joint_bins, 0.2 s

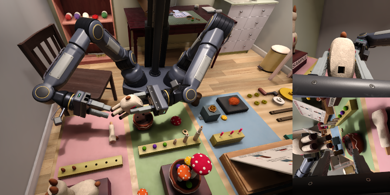R joints 5 33 -27 74 60 99 153, 523 -225 127, 8 94 -34, -9 -33 -94, 45. L joints -21 36 -2 97 108 53 49, 540 -122 194, 33 -94 8, -93 -32 16, 48. Torso joints 274. Base. Camera 881 -75 591, -69 1 -73, -1 100 2

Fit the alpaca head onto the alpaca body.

117 128 123 119 106 122 130 105 123 121 121 121 94 114 159 85 128 128 128 128
